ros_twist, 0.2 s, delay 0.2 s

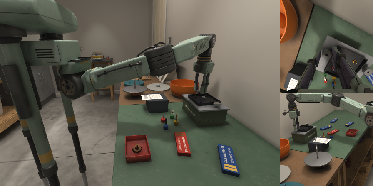R 830 93 130, 0 0 -100, 42 -91 0, 34. Base. Camera 431 -610 382, 9 93 -35, 99 -10 -2

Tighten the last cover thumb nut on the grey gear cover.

twist: {linear: {x: 0.001, y: 0.002, z: 0.001}, angular: {x: 0.00, y: 0.00, z: 1.97}}
gripper: {position: 0.034}
cmd_vel: {linear: {x: 0.000, y: 0.000}, angular: {z: 0.00}}
